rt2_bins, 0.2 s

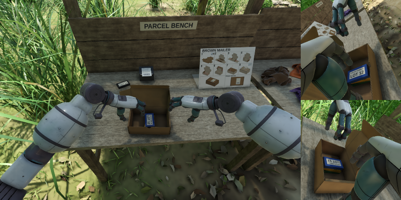R 592 -159 170, 19 26 -95, 45 83 32, 93, tips 21 2 153, 30 115 155, 6 114 155. L 591 91 159, 12 -15 -98, -28 94 -18, 78, tips 22 -7 154, 30 -106 155, 6 -106 154. Base. Head 0 46. Camera 114 0 766, 70 0 -72, 0 -100 0

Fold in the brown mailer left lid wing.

0 121 167 116 107 131 152 57 128 128 128 128 128 128 128 128 128 146 165 134 108 136 131 104 128 127 128 128 131 128 128 131 128 128 128 128 128 128
